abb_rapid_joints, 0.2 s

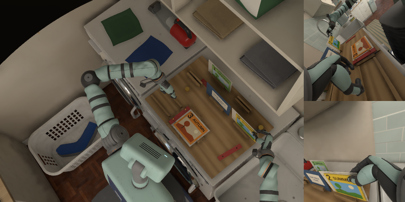R joints 74 73 -53 103 -96 32 -121, 607 -113 1015, 1 85 -53, 100 -1 1, 0, tips 13 32 104, 17 44 106, 4 45 105. L joints 58 100 -43 114 148 -70 -28, 438 309 942, -4 -1 -100, -29 96 0, 18, tips 14 -18 91, 14 -60 92, 5 -37 62. Torso joints 168. Base. Camera 144 -268 2485, 13 36 -92, 78 -61 -13
T_ROB_R: MoveAbsJ [74.1,72.7,-53.5,103.4,-96.5,31.8,-121.2], vmax, fine, tool0;
T_ROB_R: g_MoveTo 0.1;
T_ROB_R: Set_thumb [12.7,32.1,104.4];
T_ROB_R: Set_index [17.0,44.4,105.8];
T_ROB_R: Set_middle [4.0,45.1,104.9];
T_ROB_L: MoveAbsJ [58.2,100.1,-43.3,114.3,147.8,-70.4,-28.4], vmax, fine, tool0;
T_ROB_L: g_MoveTo 17.8;
T_ROB_L: Set_thumb [14.1,-18.2,90.6];
T_ROB_L: Set_index [13.8,-60.4,91.8];
T_ROB_L: Set_middle [5.5,-36.8,62.1];
Set_torso [167.9];
Set_base [0.0,0.0,0.0];

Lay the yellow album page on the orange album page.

T_ROB_R: MoveAbsJ [77.9,72.9,-53.6,103.0,-95.1,37.9,-120.4], vmax, fine, tool0;
T_ROB_R: g_MoveTo 0.0;
T_ROB_R: Set_thumb [17.0,60.8,89.8];
T_ROB_R: Set_index [16.1,25.0,95.8];
T_ROB_R: Set_middle [4.0,37.2,100.8];
T_ROB_L: MoveAbsJ [56.7,102.7,-42.6,114.2,147.8,-68.0,-30.8], vmax, fine, tool0;
T_ROB_L: Set_thumb [14.3,-18.3,90.5];
T_ROB_L: Set_index [13.7,-60.4,91.7];
T_ROB_L: Set_middle [5.5,-36.5,62.0];
Set_base [0.0,0.1,0.0];
